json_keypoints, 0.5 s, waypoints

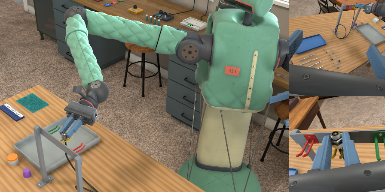R 740 -649 1086, 90 -34 -26, -35 -93 -1, 19. L 730 44 1254, 25 -93 -26, -96 -26 0, 110. Camera 1790 -260 1978, -82 -9 -56, -13 99 2
{"right": {"points": [631.5, -608.4, 1117.6, 746.8, -630.8, 1086.4, 733.0, -667.4, 1085.9]}, "left": {"points": [700.0, 156.0, 1284.8, 667.7, 27.0, 1253.9, 793.1, 61.1, 1253.8]}}

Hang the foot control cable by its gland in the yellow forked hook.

{"right": {"points": [632.9, -609.2, 1114.8, 755.3, -613.0, 1083.6, 727.3, -686.9, 1083.1]}, "left": {"points": [699.9, 156.1, 1284.3, 667.6, 27.1, 1253.5, 793.1, 61.2, 1253.4]}}
